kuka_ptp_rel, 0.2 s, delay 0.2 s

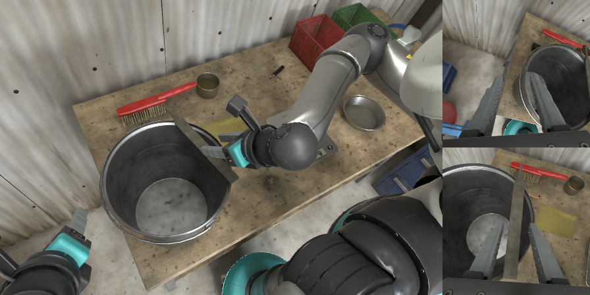R joints 93 -4 -90 116 -125 99 104, 336 152 1218, 61 15 -77, 23 -97 -1, 39. L joints -30 55 78 123 -92 100 28, 272 447 1282, 63 -9 -77, 31 -88 36, 42. Torso joints 441. Camera 74 352 1758, 40 -33 -86, -49 -87 11

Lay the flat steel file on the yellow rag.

R: PTP_REL {A1 -1.62, A2 -0.10, A3 -2.23, A4 -2.37, A5 -2.28, A6 -2.25, A7 -0.52}
L: PTP_REL {A1 0.00, A2 0.02, A3 -0.01, A4 0.04, A5 0.00, A6 0.00, A7 0.05}
